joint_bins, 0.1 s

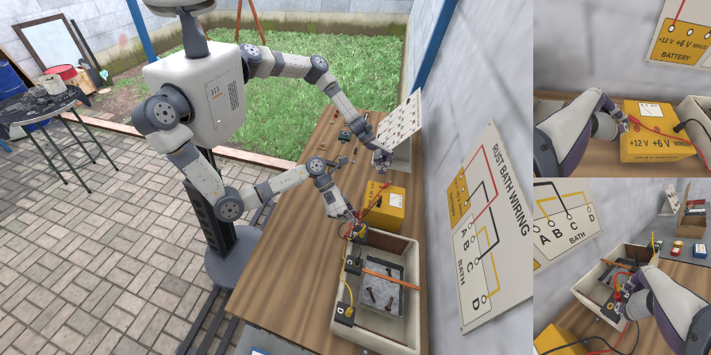R joints 28 -1 -51 84 -32 -85 132, 616 4 183, 65 28 -70, 38 -92 -1, 2, tips 15 35 124, 16 60 125, 7 45 64, -10 42 56, -22 42 51. L joints 59 57 -94 77 35 -2 105, 648 318 151, 27 -66 -70, -92 -39 0, 0, tips 15 -39 124, 18 -50 125, 6 -44 72, -10 -40 64, -22 -40 58. Torso joints 907. Base. Camera 647 -582 891, -39 60 -69, 86 50 -5

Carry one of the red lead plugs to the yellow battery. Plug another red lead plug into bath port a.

129 127 128 125 128 129 129 0 128 128 128 128 128 128 128 128 128 128 128 128 128 128 128 128 128 128 128 128 128 128 0 128 128 128 128 128 128 128 128 128 128 128 128 128 128 128 128 128 128 128
